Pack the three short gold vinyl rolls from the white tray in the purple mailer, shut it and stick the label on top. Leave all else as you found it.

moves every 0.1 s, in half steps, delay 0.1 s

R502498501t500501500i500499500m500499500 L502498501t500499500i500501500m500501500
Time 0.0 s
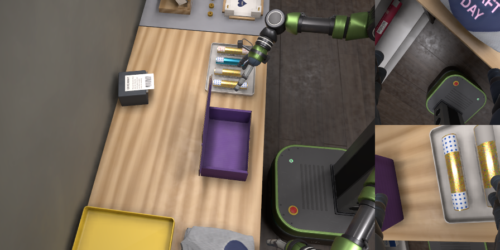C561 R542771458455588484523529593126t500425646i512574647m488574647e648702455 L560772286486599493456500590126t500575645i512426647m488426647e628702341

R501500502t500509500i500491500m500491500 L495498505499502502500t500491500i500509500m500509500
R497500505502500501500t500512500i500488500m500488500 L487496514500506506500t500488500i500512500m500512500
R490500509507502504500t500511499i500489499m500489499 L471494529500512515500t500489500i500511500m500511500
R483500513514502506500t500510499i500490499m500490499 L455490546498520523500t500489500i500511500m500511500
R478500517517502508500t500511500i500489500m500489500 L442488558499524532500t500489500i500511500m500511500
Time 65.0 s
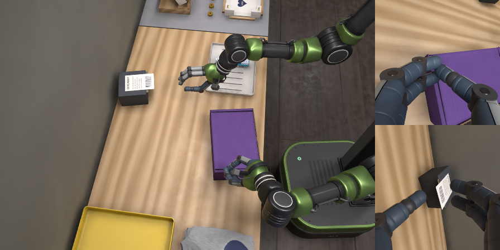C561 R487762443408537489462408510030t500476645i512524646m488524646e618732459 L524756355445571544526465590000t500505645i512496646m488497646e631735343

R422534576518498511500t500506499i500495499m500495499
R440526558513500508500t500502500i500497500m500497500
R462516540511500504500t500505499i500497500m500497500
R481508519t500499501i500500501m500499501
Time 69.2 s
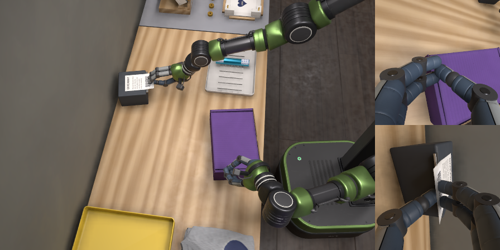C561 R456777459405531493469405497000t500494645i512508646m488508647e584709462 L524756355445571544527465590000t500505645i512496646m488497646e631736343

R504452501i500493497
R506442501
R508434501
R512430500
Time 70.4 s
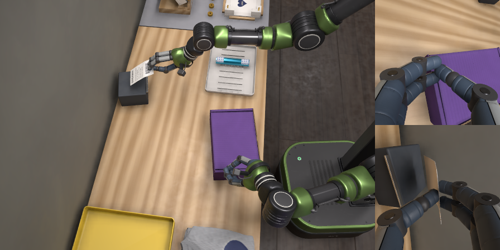C561 R458756459405531493469405498000t500495645i512508646m488507647e593717462 L524756355445571544527465590000t500505645i512496646m488497646e631736343

R523498480 L502500502
R546496459 L503500504
R566494442500502500500 L503500506
R584494425 L501498506
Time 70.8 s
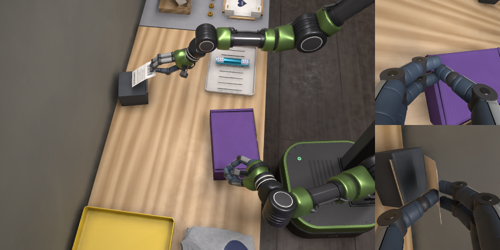C561 R461756456405531493469405497000t500495645i512508646m488507647e596720461 L524757355445571544527465590000t500505645i512496646m488497646e631736343

R594494415 L501498506
R600494410500502502500 L501500506
R602492410 L501500508
R600492410500502500500t500508496i500492496 L501500508
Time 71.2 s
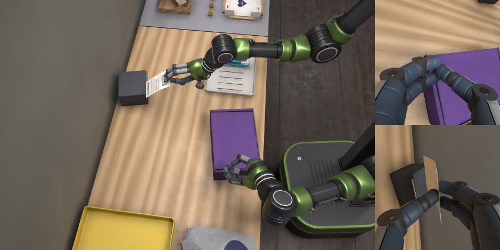C561 R476755442405531494469405498000t500495645i512508646m488507647e610729456 L524757356445571544527465590000t500505645i512496646m488497646e631736343

R600492410500502500500 L499500508
R600494410 L499500506
R602494410500502500500 L499500506
R600494410 L501500506
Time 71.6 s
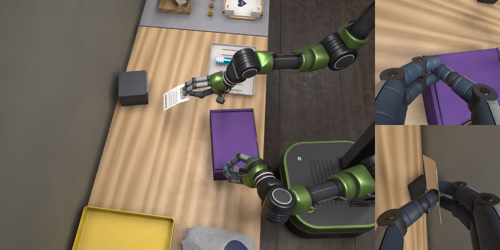C561 R493754426405531495469405498000t500495645i512508646m488507647e623734453 L524757357445571544527465590000t500505645i512496646m488497646e631736344

R599494408498502500500 L501500508
R600494410 L501500508
R600494410500502502500 L501500510
R600496412500502502500 L500500510
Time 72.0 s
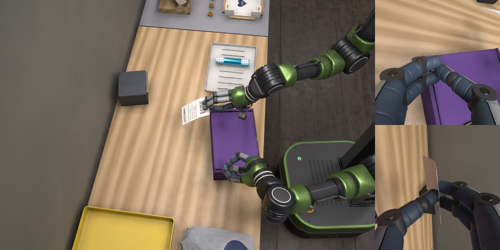C561 R511753411405531496469405499000t500495645i512508646m488507647e633737451 L524757358445571544527465590000t500505645i512496646m488497646e631736344

R601498416 L500500516
R597508431 L499502531
R594522450 L498504551
R583536473 L496508569
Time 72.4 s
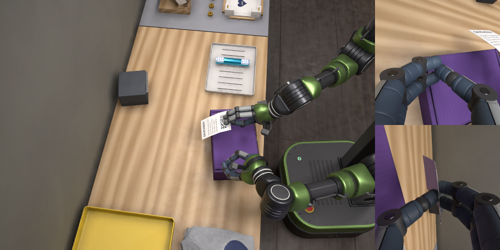C561 R528753396405530498470405499000t500495645i512508646m488507647e640738451 L523758361445571544527465590000t500505645i512496646m488497646e631736345

R571544489500500500500 L496510583
R550544498 L496514583
R533540501 L498518579
R519536503 L499522571
